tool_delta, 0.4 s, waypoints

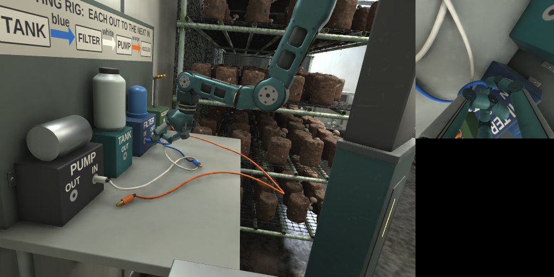R -152 283 853, -66 75 8, -74 -66 10, 18, tips 0 30 106, 10 6 150, -9 5 150. Base. Camera 333, 3 28 96, 100 -9 0

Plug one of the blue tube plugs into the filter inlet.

R498514511500500500507t500499500i476486481m523487482 B500500500
